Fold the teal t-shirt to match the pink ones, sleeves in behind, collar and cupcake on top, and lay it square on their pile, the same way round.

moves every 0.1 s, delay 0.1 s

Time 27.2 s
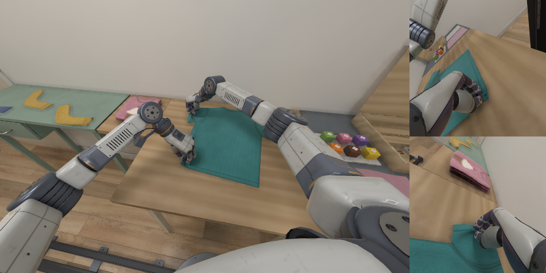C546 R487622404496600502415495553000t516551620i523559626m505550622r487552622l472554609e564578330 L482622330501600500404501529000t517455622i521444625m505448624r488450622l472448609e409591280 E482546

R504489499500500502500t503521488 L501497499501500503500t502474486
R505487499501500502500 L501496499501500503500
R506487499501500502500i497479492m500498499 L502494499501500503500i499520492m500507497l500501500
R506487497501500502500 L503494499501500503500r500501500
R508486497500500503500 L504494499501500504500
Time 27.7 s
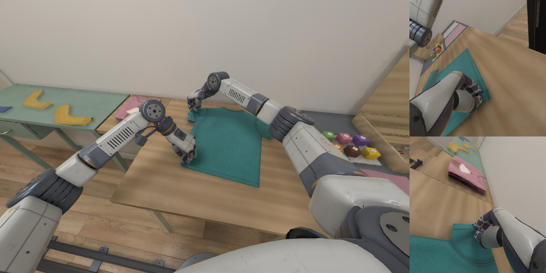C546 R489616403493600504416492553000t516551620i523559626m504550622r487552622l472554609e568577330 L483620329496600502404495529000t517454622i522444626m504449624r488450622l472449609e409589282 E482546

R509486497500500503500m500497499r500499500 L504494499501500504500t502474486i498521491l500501500
R511486497500500503500 L504494499501500504500m501507497
R512486497501500503500l500499500 L504494499501500504500
R513486496501500503500t504521488i497479491 L504494499501500504500r500501500
R514487496501500503500 L505494499501500504500t504474485
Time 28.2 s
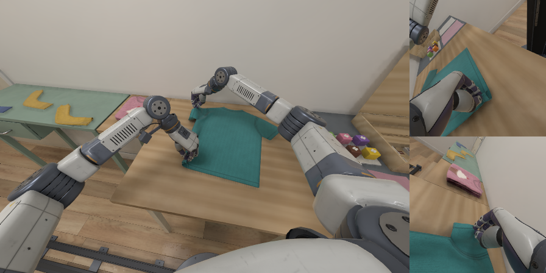C546 R494608401488599505416487553000t516552619i525558626m504550622r487551622l472553609e576576328 L485617329489599503405488529000t516453622i518444626m504449624r488451622l472449609e411586284 E482546

R516487496501500503500 L505495498501500504500
R516488495501500503500t502510494i495491496 L506495498502500504500m500507496
R517489494501500503500 L506495498502500504500
R517490494500500503500m500496498 L506495498501500504500
R512494497500500502500i497491495r500499500l500499500 L504497499
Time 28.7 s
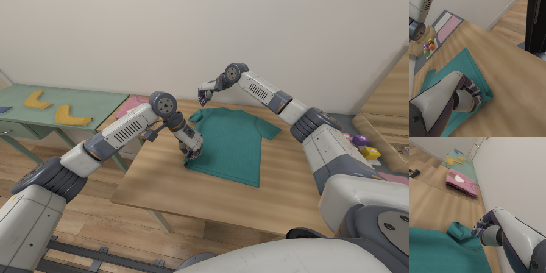C546 R503602399482598506417482553000t514563615i522548623m504550622r487551622l472553609e585576325 L487614328481598506406480529000t515453622i518443626m503449624r488452622l472449609e413583286 E482546

R506498499i497490495r501500500l501500500
Rr500501500
Ri499491496m501496499r500501500l500501500
Rt504500501i501495497m501498499
Rt503492505i502500498m501501500
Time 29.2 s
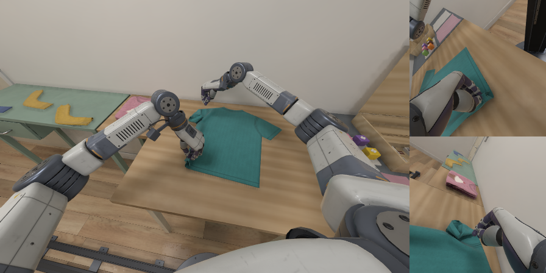C546 R504602399482598506417481553000t513563615i521547622m503550623r488551622l473553609e586576325 L487614328481598506406480529000t515453622i518443626m503449624r488452622l472449609e414583287 E482546

R500500501t501485509i501505500m501503501
Rt500480510i502507502m499504502 L500500501t504476487i502520491m501506497
R498500499500503500500t499478510i501508502m499505502r500501500l500501500 Lt503482491i502517493m501504498
R495501498499507499500t498474509i501508501m500507501r500505500l500505500 Lt502485493i503515494m501503498
R493501497499510499500t498473508i502512502m500509501r500508500l500509500 Lt502488495i502513495m501503499
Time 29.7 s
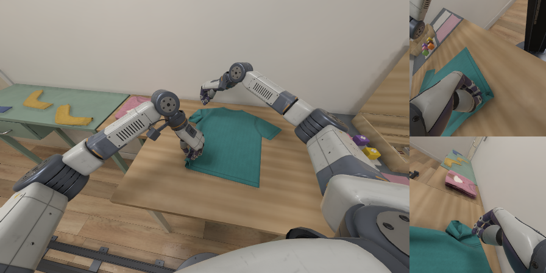C546 R503602398482598507419482556000t514561618i523551621m503552624r488553622l472555609e586576325 L487614328481598506406480529000t517454622i520443626m504449624r488452622l472449609e414583287 E482546

R492501497499512498500t498476507i502510502m500508501r500507500l501506500 Lt500490496i500512496m500503499
R491502497498513498500t498471508i503514503m500511502r500508500l500507500 Lt499491496i499511496m500502499
R490502497498515498500t497471508i502509503m499508502r500504500l500504500 Lt499492497
R490503496498516498500t497468508i503515504m499511502r500507500l500507500 Lt499492497
R490503496498517497500t499486502i500505502m501504501r500504500l500504500 Lt499493497i499510496
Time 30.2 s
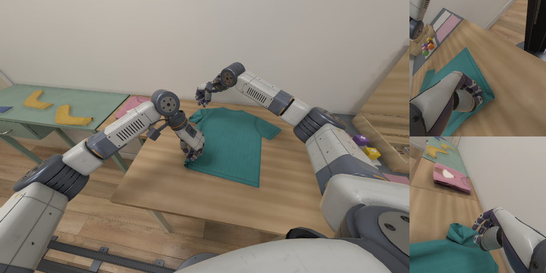C546 R499603397487599507434486574017t512532625i526564624m502564625r488563622l473565609e585575326 L487614328481598506406480529000t517454623i522443626m504448625r488452622l472449609e414583287 E482546

R490504496497518497500t501490500i499507501m501506500r500507500l500507500
R490504497497519497500t501497499i498502500m501502500r500503500l500503500
R491504497498519497500t502494500i498506500m501507500r500507500l500507500 Lt499494498i499510497
R491504498498519497500t501497500i498503500m501503500r500503500l500503500
R492504498498520497500t501493500i498507500m500507500r500507500l500507500
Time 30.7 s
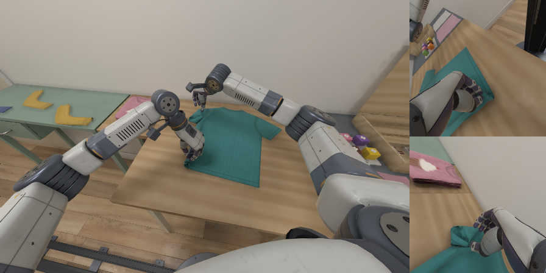C546 R494605395494600506461492592035t513521625i523572625m504572625r487572622l473574609e577575328 L487614328481598506406480529000t517455623i522443626m504449624r488452622l472449609e414583287 E482546

R492505499498520498500t501497500i499503500m500503500r500503500l500503500e480497506
R493505500498520497500t501493500i499506500m500507500r500507500l500507500 Ll500501500
R495505500498518497500
R496505500498512498500t501497499i499503500
R497505501
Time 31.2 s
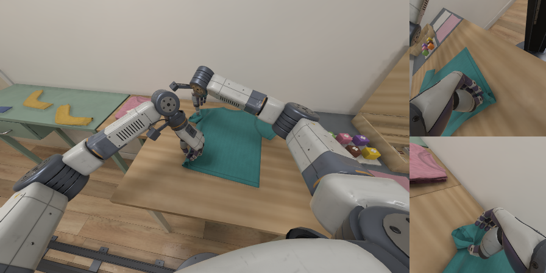C546 R492607395500600503491497600050t514514624i521579625m504579625r487580622l473582610e568574331 L488614328481598506406480529000t517455623i522444626m504449624r488452622l472450609e414583287 E482546

R497505501t501500500
R497506500
R498506500
R499506500
R499505500
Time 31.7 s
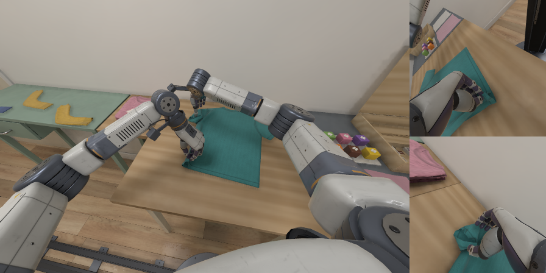C546 R491610395500600503491497600050t515514625i521579625m504580625r487580622l473582610e566575330 L488614328481598506406480529000t517455623i522444626m504449624r488452622l472450609e414583287 E482546

R499504500
hold
R500501500
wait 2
R500502500
R500505500
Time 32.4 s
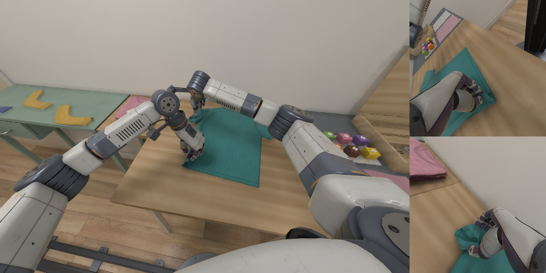C546 R490611395500600503491497599050t515514625i521579625m504580625r487580622l473582610e566576330 L487614328481598506406480529000t517455623i522444626m504449624r488452622l472450609e414583287 E482546

R500507501
R499508501
R499509501
R499511501
R500511501
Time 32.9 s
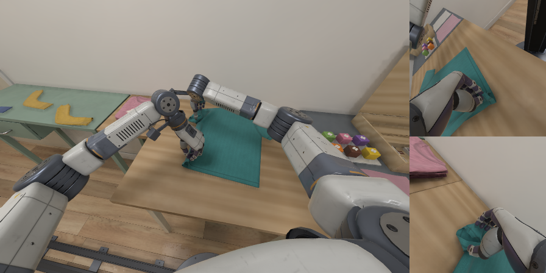C546 R490615396500600503490497599050t515514625i521579625m504580625r487580622l473582610e566578330 L487614328481598506406480529000t517455623i522444626m504449624r488452622l472450609e414583287 E482546

R500510501
R499509501
R499509501
R499508500
R500506500
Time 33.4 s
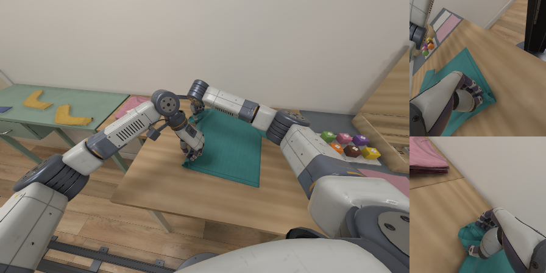C546 R490620396500600503491497599050t515514625i521579625m504580625r487580622l473582610e565580329 L488614328481598506406480529000t517455623i522444626m504449624r488452622l472450609e414583287 E482546

R500503500
hold
hold
Rt500503500i500499500m500499500r500494500l500494500
Rt500507499i500497500m500498500
Rt501512498i500494499m500497499
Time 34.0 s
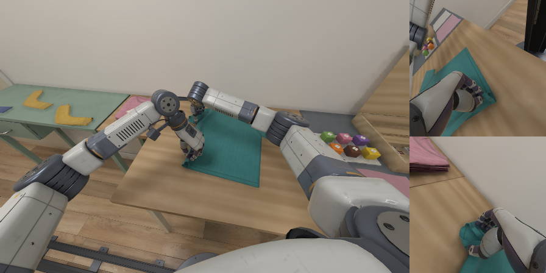C546 R490621396500600503491497599046t515517625i521578625m504579625r487576622l473577610e565580329 L487614328481598506406480529000t517455623i522444626m504449624r488452622l472450609e414583287 E482546

Rt501512498i500493499m500496499r500497500l500498500
Ri500494500m500496500r500497500l500497500
Rt500505499i500496500m500496500r500496500l500496500
Rt500504500i500496500m500496500r500496500l500496500
Rt500504500i500496500m500496500r500496500l500496500
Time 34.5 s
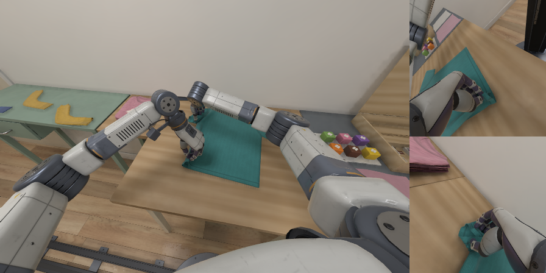C546 R490621396500600503491497599026t516530622i521569625m504573625r487570622l473572610e565580329 L487614328481598506406480529000t517455623i522444626m504449624r488452622l472450609e414583287 E482546

Rt500504500m500496500r500497500l500497500
Rt500504500i500497500m500496500r500496500l500496500
Rt500504499i500496499m500496499r500496500l500496500
Rt500504499i500496499r500496500l500496500
Ri500496500m500497500r500497500l500497500
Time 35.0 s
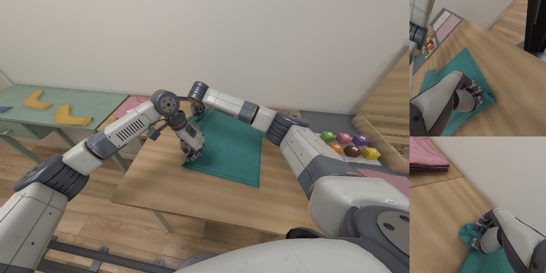C546 R490621396500600503491497599014t516536622i521563624m504567624r488564622l473566610e565580329 L487614328481598506406480529000t517455623i522444626m504449624r488452622l472450609e414583287 E482546

Rt500502500
Rt500502500m500498500r500498500
Rt500503500i500498500m500498500r500498500l500498500
Rm500497500r500497500l500497500
Rt500502500i500498500
Rt500502500i500497500m500497500r500497500l500497500
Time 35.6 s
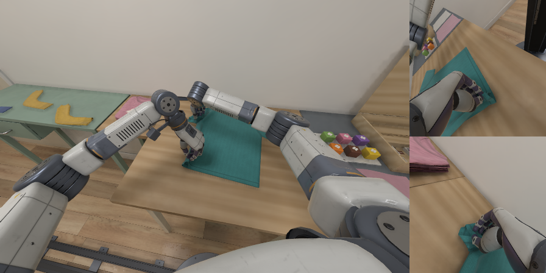C546 R490621396500600503491497599006t516540622i521560624m504562624r488560622l473562610e565580329 L487614328481598506406480529000t517455623i522444626m504449624r488452622l472450609e414583287 E482546

Rt500503500
Ri500497499r500498500l500498500
Rt500503499m500498500r500498500l500498500
Ri500498499r500498500l500498500
Rm500498500r500498500
hold
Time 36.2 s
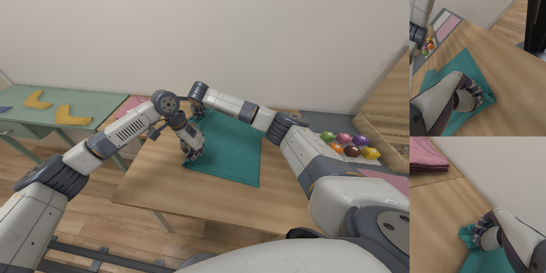C546 R490621396500600503491497599000t516543621i521557624m504558624r488556622l473557610e565580329 L487614328481598506406480529000t517455623i522444626m504449624r488452622l472450609e414583287 E482546

hold
Rl500499500
Rt500502500i499498500m500499500
hold
Rr500499500
Rt500504499i500497499m500499500r500498500l500499500
hold
R500497500501498500500t499500500i500498500r500501500l500501500
R500493500501497500500t499492502i500504501m500504501r500507500l500506500
R500489500502496500500t499488502i500507501m500507501r500508499l499508500
R500488500501496500500t499488502i500508501r500509500l500508500
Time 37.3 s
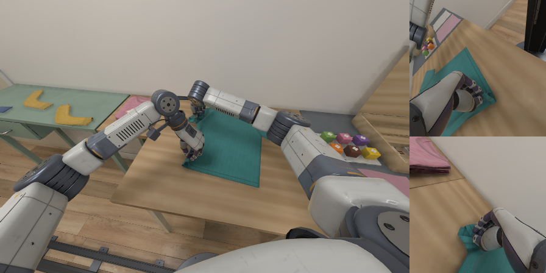C546 R490618396500600505487495599008t515537624i521560625m504561625r488559621l472562610e566580329 L487614328481598506406480529000t517455623i522444626m504449624r488452622l472450609e414583287 E482546

R500488500501495501500t500490501i500507500m500507500r500508500l500508500e507492501
R500488500502494501500m500504500
R501490500502492501500t500494500i500506500m500506500r500506500l500506500
R501493499502490501500t500495500
R501495501502487501500t500495500i500505500m500505500r500505500l500505500
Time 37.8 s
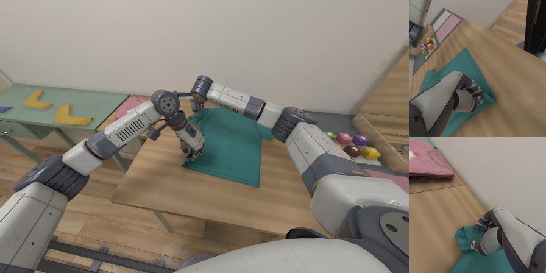C546 R490613396498600507476492597029t515525624i521569625m504569625r487570622l472571610e570577329 L487614328481598506406480529000t517455623i522444626m504449624r488452622l472450609e414583287 E482546

R501497501502484501500t500495500i500504500m500504500r500504500l500505500
R502497503502483502500t500496500i500504500m500504500r500504500
R503497504502483502500t500495500i500504500m500504500r500505500l500504500
R503497505503482502500m500503500
R502498506503482502500t500496500i500504500m500504500r500504500l500504500
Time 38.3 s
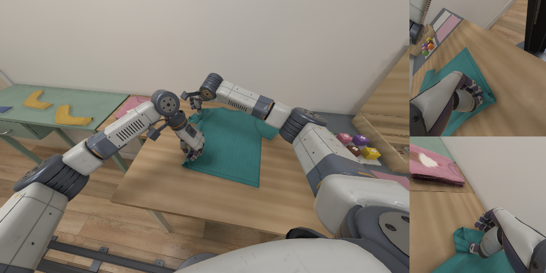C546 R490611398493599510449488585042t515518624i521575625m504576625r487577622l472578610e576577328 L487614328481598506406480529000t517455623i522444627m504449624r488452622l472450609e414583287 E482546

R503499506502482502500
R503498508502483502500t500496500i500504500m500504500r500503500l500504500
R504498508502484502500
R504498509503484502500t500496500i500503500m500503500r500503500l500503500
R504499509502485502500
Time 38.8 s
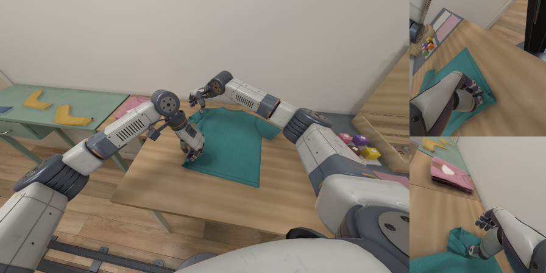C546 R492611402487599511427483567052t515513624i521580625m504581626r487581622l472583610e578577327 L487614328481598506406480529000t517455623i522444626m504449624r488452622l472450609e414583287 E482546

R503500508502486502500t500497500i500503500m500503500r500503500l500503500
R503500508502487501500
R503500507502488501500t501498500i500503500m500503500r500503500l500502500
R503500507501490501500
R503501506501492501500i500501500m500501500
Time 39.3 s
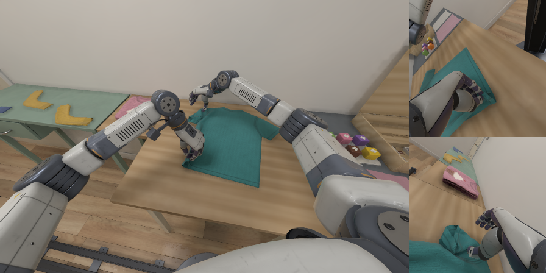C546 R493610406482598510415479548059t515510624i521584625m504584625r487585622l472587610e575578328 L487614328481598506406480529000t517455623i522444626m504449624r488452622l472450609e414583287 E482546

R501500503501495500500t500499500
R500500501
hold
hold
hold
R500505500e501499500
